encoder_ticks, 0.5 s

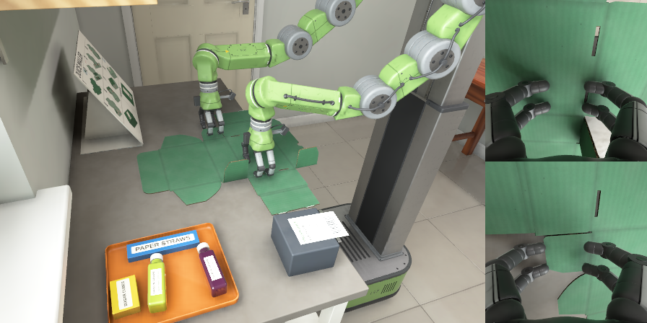R joints -1 40 1 51 154 111 54, 627 -143 865, 0 17 -99, -2 98 17, 52, tips 18 -36 131, 18 32 131, -18 32 131, -18 -35 131. L joints -13 15 19 65 138 123 62, 545 92 860, 1 -1 -100, -4 100 -1, 46, tips 19 32 130, 18 -31 130, -18 -31 130, -18 33 131. Torso joints 789. Base. Camera 874 871 1506, -27 -76 -59, -95 32 3
2033,2498,2058,2625,3797,3312,2664,52,18,-36,131,18,32,131,-18,32,131,-18,-35,131,1906,2221,2267,2790,3613,3449,2753,46,19,32,130,18,-31,130,-18,-31,130,-18,33,131,789,0,0,2048

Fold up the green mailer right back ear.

2019,2481,2098,2664,3755,3400,2641,37,18,-29,130,18,32,131,-18,32,131,-18,-29,130,1904,2229,2250,2778,3626,3423,2768,58,18,33,132,18,-42,134,-18,-38,133,-18,32,131,789,0,0,2048
